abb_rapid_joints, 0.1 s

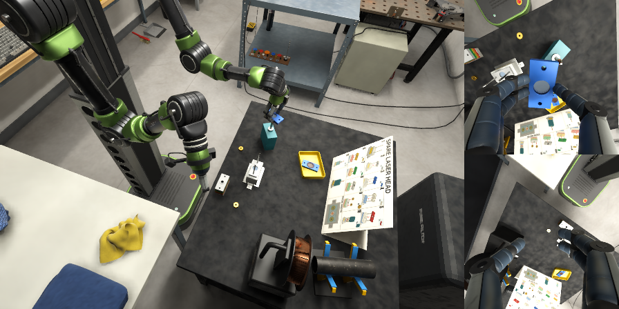R joints 4 7 127 -29 -103 -147, 481 -302 408, 0 0 -100, -62 79 0, 53, tips 0 -35 145, 12 34 147, -12 34 147. L joints -13 21 83 -38 -92 -110, 613 167 269, 0 0 -100, 46 89 0, 34, tips 0 26 145, 12 -25 146, -12 -25 146. Torso joints 843. Base. Camera 663 -604 1054, -16 53 -83, 94 34 4
T_ROB_R: MoveAbsJ [4.1,7.3,127.3,-29.4,-103.3,-147.3], vmax, fine, tool0;
T_ROB_R: g_MoveTo 52.7;
T_ROB_R: Set_thumb [0.0,-35.4,145.4];
T_ROB_R: Set_index [11.5,34.3,146.6];
T_ROB_R: Set_middle [-11.5,34.3,146.7];
T_ROB_L: MoveAbsJ [-13.2,20.9,83.0,-38.4,-91.6,-109.7], vmax, fine, tool0;
T_ROB_L: g_MoveTo 34.3;
T_ROB_L: Set_thumb [0.0,25.9,144.9];
T_ROB_L: Set_index [11.5,-25.4,146.3];
T_ROB_L: Set_middle [-11.5,-25.4,146.3];
Set_torso [843.2];
Set_base [0.0,0.0,0.0];

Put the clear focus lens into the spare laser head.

T_ROB_R: MoveAbsJ [3.2,6.2,126.6,-28.9,-101.5,-147.2], vmax, fine, tool0;
T_ROB_R: Set_thumb [0.0,-35.7,145.4];
T_ROB_R: Set_index [11.5,34.6,146.6];
T_ROB_R: Set_middle [-11.5,34.7,146.8];
T_ROB_L: MoveAbsJ [-14.2,20.5,83.1,-37.8,-89.7,-111.6], vmax, fine, tool0;
T_ROB_L: g_MoveTo 19.3;
T_ROB_L: Set_thumb [0.0,8.4,139.6];
T_ROB_L: Set_index [11.5,-8.9,141.3];
T_ROB_L: Set_middle [-11.5,-8.9,141.3];
Set_base [0.0,-0.1,0.0];
